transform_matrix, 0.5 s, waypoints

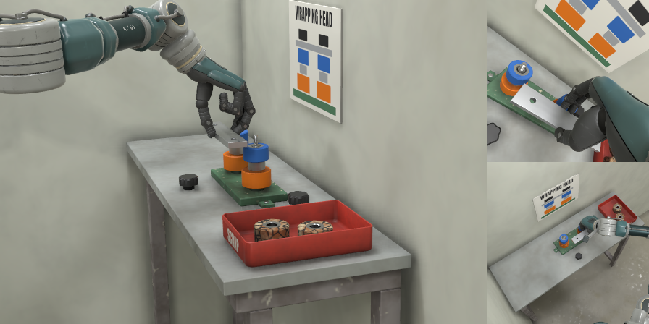R 475 -406 131, 2 -2 -100, 94 -35 2, 29, tips 15 23 124, 23 67 125, 7 67 125, -10 41 58, -21 40 52. Base. Camera -349 -1557 455, 58 77 -26, 79 -61 -3
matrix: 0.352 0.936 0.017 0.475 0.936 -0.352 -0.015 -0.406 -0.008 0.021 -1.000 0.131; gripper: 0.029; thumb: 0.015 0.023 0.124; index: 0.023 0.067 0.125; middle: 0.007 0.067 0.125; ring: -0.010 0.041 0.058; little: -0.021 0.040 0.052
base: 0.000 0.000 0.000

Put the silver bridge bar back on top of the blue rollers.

matrix: 0.352 0.936 0.019 0.544 0.936 -0.352 -0.017 -0.382 -0.009 0.024 -1.000 0.144; gripper: 0.014; thumb: 0.017 0.044 0.119; index: 0.022 0.056 0.122; middle: 0.006 0.057 0.121; ring: -0.011 0.043 0.056; little: -0.021 0.041 0.051
